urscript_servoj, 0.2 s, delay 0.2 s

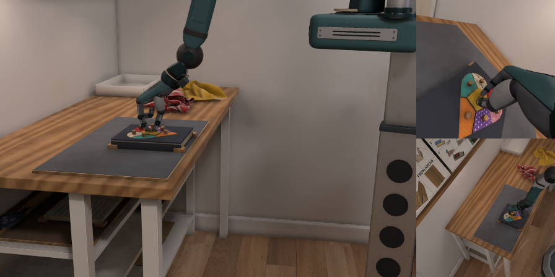R joints -21 65 101 -23 -1, 580 216 856, 1 -1 -100, 93 37 0, 1, tips 15 34 124, 16 57 125, 7 44 69. Torso joints 803. Camera -166 1413 1207, 41 -87 -26, -90 -43 1
servoj([-0.3680, 1.1280, 1.7571, -0.3931, -0.0140])
rq_move(252)
set_thumb([0.015, 0.034, 0.124])
set_index([0.016, 0.057, 0.125])
set_middle([0.007, 0.044, 0.069])
set_torso([0.803])

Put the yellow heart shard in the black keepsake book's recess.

servoj([-0.3670, 1.1376, 1.7723, -0.4486, -0.0133])
rq_move(255)
set_thumb([0.015, 0.036, 0.124])
set_index([0.016, 0.056, 0.125])
